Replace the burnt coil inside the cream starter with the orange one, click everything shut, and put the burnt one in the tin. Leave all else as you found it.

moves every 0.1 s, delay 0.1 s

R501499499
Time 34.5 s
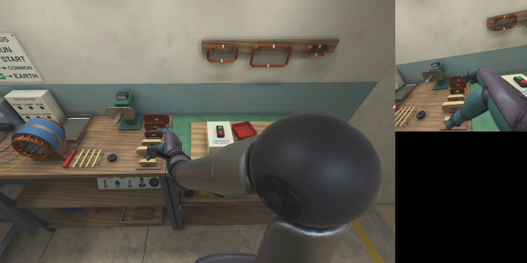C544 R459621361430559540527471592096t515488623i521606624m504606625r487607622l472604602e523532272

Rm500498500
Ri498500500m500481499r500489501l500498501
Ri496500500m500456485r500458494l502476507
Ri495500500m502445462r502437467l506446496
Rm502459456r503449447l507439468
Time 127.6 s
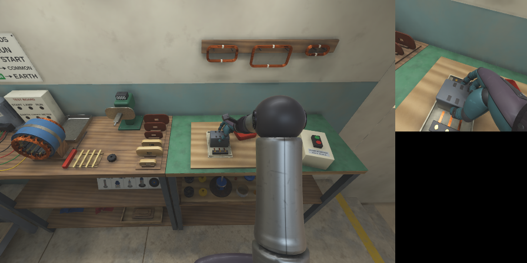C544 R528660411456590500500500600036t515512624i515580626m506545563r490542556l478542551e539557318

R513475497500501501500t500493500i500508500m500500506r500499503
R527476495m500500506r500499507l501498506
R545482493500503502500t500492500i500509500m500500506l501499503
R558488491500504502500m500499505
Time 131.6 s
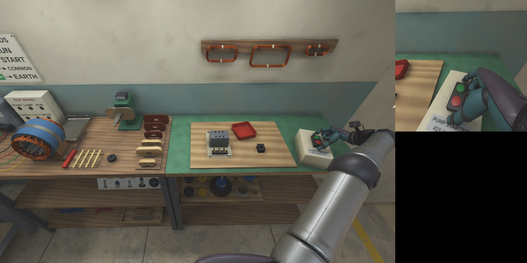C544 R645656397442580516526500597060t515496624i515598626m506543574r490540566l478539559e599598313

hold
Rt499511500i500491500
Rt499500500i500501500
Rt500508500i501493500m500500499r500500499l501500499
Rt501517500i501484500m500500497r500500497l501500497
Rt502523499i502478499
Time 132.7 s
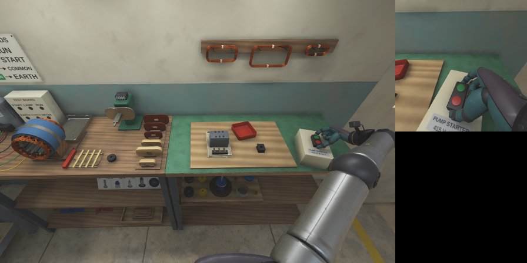C544 R645656397442580516526500597044t515506625i515588626m506544569r490540562l479539556e599598313

hold
Rm500500497r500501497l500501498
hold
R498498499
Rm500501498r499501499l500501499
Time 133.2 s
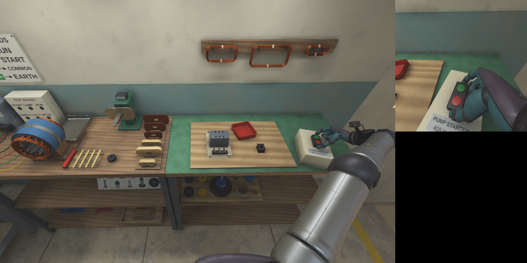C544 R645656397442580516526500597044t515506625i515587626m506544564r491541557l479541552e599598313

R497498499
hold
Rt502522498r500502499
hold
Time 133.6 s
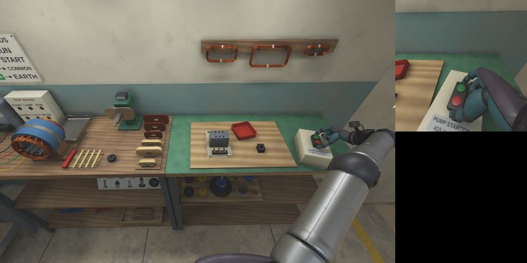C544 R645656397442580516526500597045t515506625i514587626m506545563r490542556l478541551e598597313

hold
R499489499
R496479500e498488497
R484472502500499499500
R469471504500497500500
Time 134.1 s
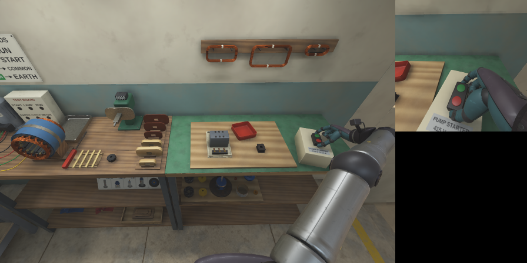C544 R644654397442580516526500597045t515506625i514587626m506545563r490543556l478541551e598595313

R451474507500495500500
R438478509500494500500
R432481510500494500500
R430483510500494500500e461460503
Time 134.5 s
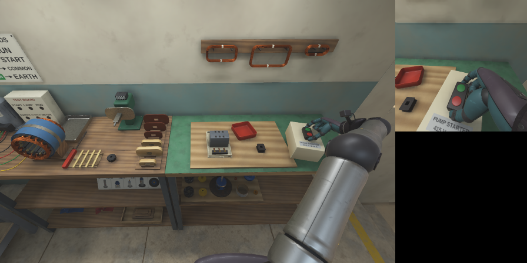C544 R628645400442580513521500598045t515506625i514587626m506545563r490543556l478541551e589581315

R431483511500494500500e464466501
R431482511500493500500
R430482511500493500500
R430482511500493500500
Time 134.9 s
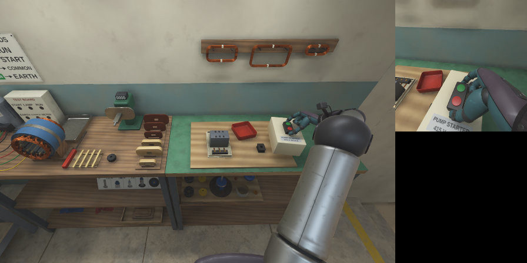C544 R604639404441580509514499599045t515506625i514587626m506545563r490543556l478541551e576568316

R430483510500494500500
R431483511500494500500
R432483510500494501500e471483496
R435483510500494501500
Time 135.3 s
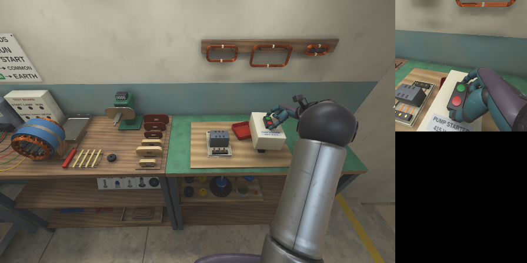C544 R580634409441580504506499600045t515506625i514587626m506545563r490543556l478541551e563560315

R446486508500495501500
R459489506500496500500
R477493503
hold
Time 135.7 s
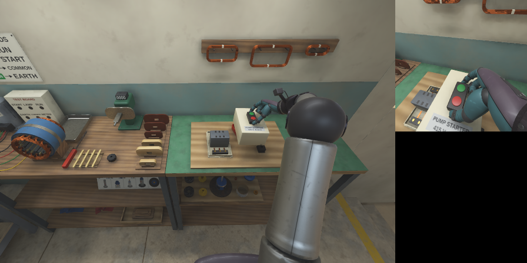C544 R562630412440580500500500600045t515506625i514587626m506545563r490543556l478541551e555555314

hold
hold
hold
hold
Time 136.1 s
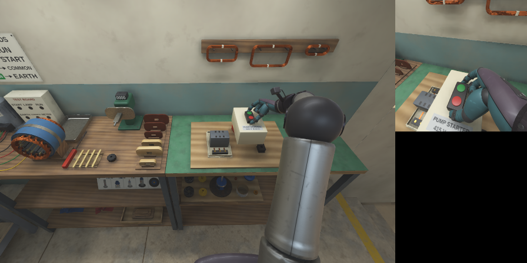C544 R561629412440580500500500600045t515506625i514587626m506545563r490543556l478541551e554555314

R501499499
hold
hold
hold
R492494499
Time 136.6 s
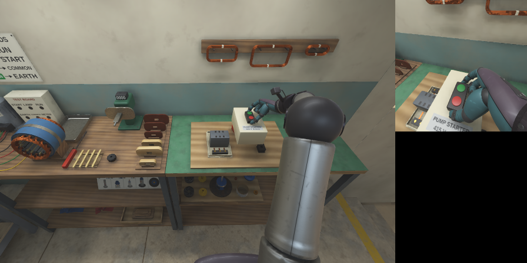C544 R561629412440580500500500600045t515506625i514587626m506545563r490543556l478541551e554555314

R481488499500500501500
R463478500499499502500
R449472500498499502500
R441470500498499502500
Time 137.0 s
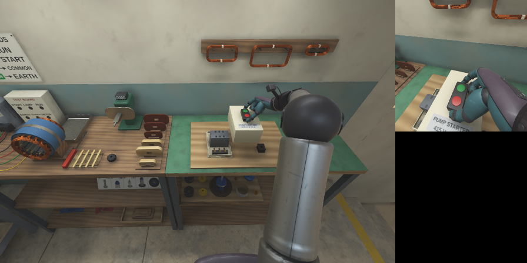C544 R553625412439579500500500600045t515506625i514587626m506545563r490543556l478541551e551553313

R440476500498500502500
R450496500498500502500e484494495
R463516500499500502500
R479536499
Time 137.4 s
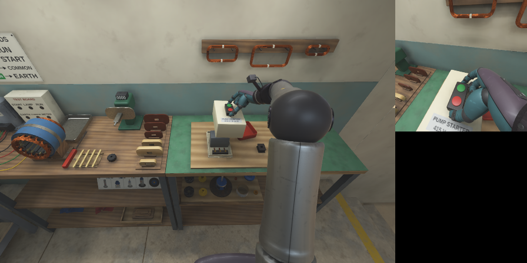C544 R534620413437578497499503600045t515506625i514587626m506545563r490543556l478541551e542548309

R491546499
R498551499
R501550499
R501544499t503522498
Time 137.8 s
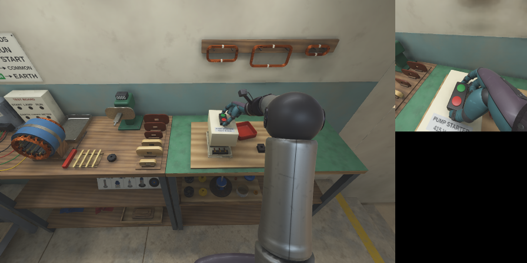C544 R530636413437577497499503600045t515506625i514587626m506545563r490543556l478541551e543552313

R501535499
R500523499
R501513498
R501505498
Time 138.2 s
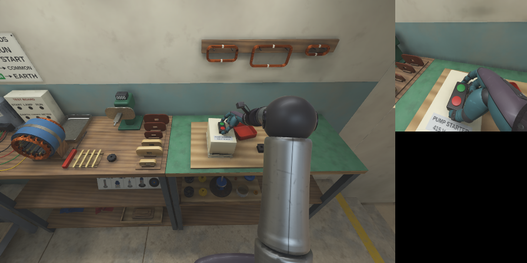C544 R530648413437577497499503600045t516506625i514587626m506545563r490543556l478541551e544557318

R500501498
R499500497
R497499496
R496499494
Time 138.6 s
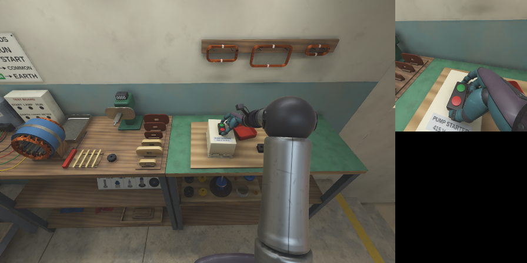C544 R530649412437577497499503600045t516506625i514587626m506545563r490543556l478541551e545558318

R495499494
R495500494501499499500
R495500495501499498500
R497500496502499497500
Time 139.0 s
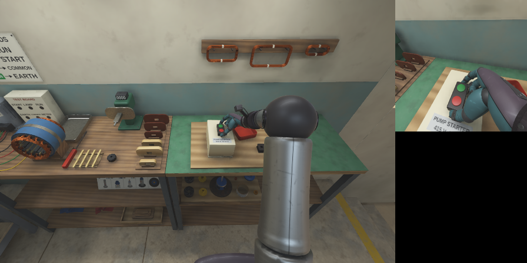C544 R528649411437578498499502600044t515507625i514588625m506545563r490543556l478541551e544556317

R499501498502500496500
R501502499
R502502500501500498500
R502501501
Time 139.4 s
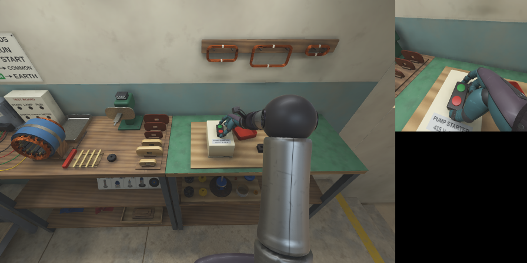C544 R528650411440580499499500600044t515507625i514588625m506545563r490543556l478541551e543556317

hold
hold
hold
R501501499
R501504499
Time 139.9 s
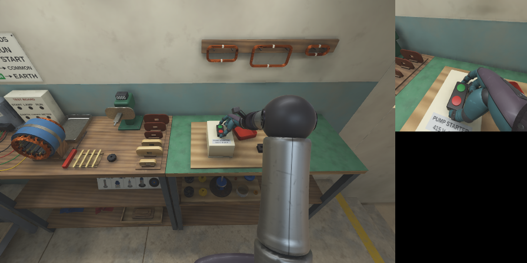C544 R528651411441580500499500600044t516507625i514588625m506545563r490543556l478541551e543556317

R501508499
R501511499
R501515499t500522498
R501518499
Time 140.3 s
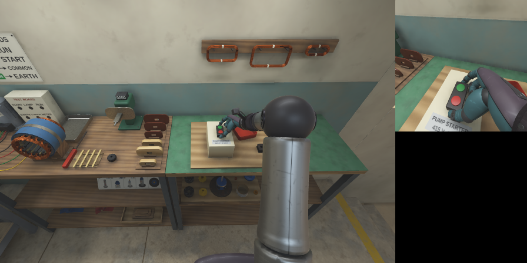C544 R528652412440580500499499600045t518506624i515587625m506545563r490543556l478541551e544557318

R500519498t497523498
R500520498
hold
hold
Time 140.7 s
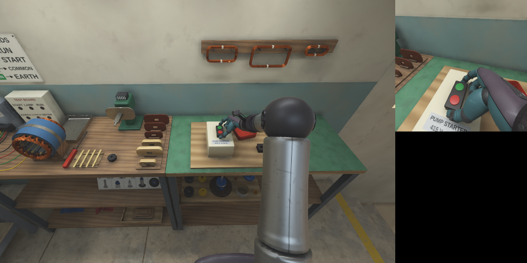C544 R528653413440580501498498600045t521505624i517586625m506545563r490543556l478541551e544558320

hold
R498512498
R498505497
R498498498
R499493498e499494495
